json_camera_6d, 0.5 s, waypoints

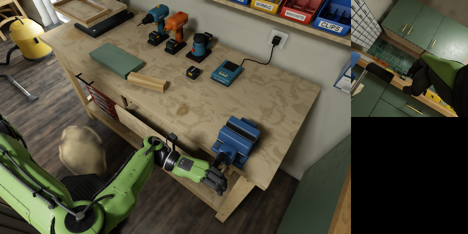R 125 200 627, 69 65 32, 55 -17 -82, 30, tips 15 25 125, 21 69 126, 4 70 125, -12 70 122. Camera 1651, -1 -60 -80
{"arm": {"position": [0.125, 0.200, 0.627], "rotation": [0.482, -0.736, 0.475, 0.546, -0.172, -0.820], "gripper": 0.030, "thumb": [0.015, 0.025, 0.125], "index": [0.021, 0.069, 0.126], "middle": [0.004, 0.070, 0.125], "ring": [-0.012, 0.070, 0.122]}}

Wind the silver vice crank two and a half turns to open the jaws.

{"arm": {"position": [0.126, 0.226, 0.661], "rotation": [0.486, -0.734, 0.475, 0.543, -0.172, -0.822], "gripper": 0.030, "thumb": [0.015, 0.024, 0.125], "index": [0.021, 0.069, 0.126], "middle": [0.004, 0.070, 0.125], "ring": [-0.012, 0.070, 0.122]}}
